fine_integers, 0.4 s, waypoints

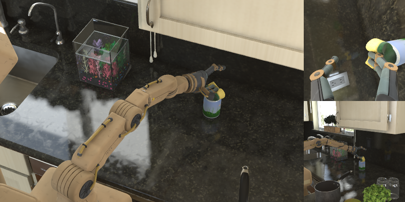R 663 -190 1066, 80 -47 -37, -32 19 -93, 66, tips 0 -44 122, 10 37 123, -10 37 123. Camera -557 -510 2223, 64 29 -71, 40 -91 -2
66296,-19022,106569,-11091,19284,-13036,6626,0,-4361,12226,967,3670,12320,-967,3739,12294

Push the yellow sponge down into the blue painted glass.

66317,-19091,104298,-11120,19308,-13031,8285,0,-4356,12224,967,5410,12118,-967,5391,12195
